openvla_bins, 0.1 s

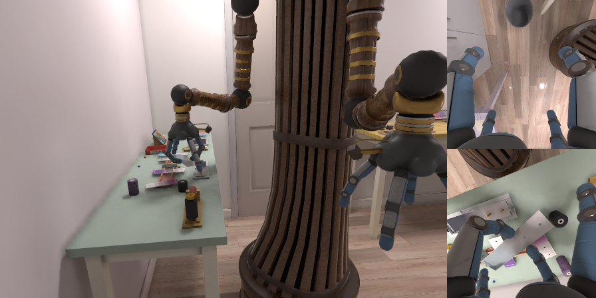R -162 55 1143, 3 96 28, -86 16 -49, 39, tips 0 -31 163, 136 0 165, 0 28 163, -137 0 165. L 364 138 553, 4 96 28, -74 -16 65, 195, tips 0 110 179, 110 0 179, 0 -110 179, -110 0 179. Base. Camera 445, -4 -96 -27

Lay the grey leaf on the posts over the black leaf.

137 128 145 129 149 134 47 128 128 128 128 128 128 128 128 128 128 128 128 128 128 128 128 128 128 255 128 128 128 128 128 128 128 128 128 128 128 128 128 128 128
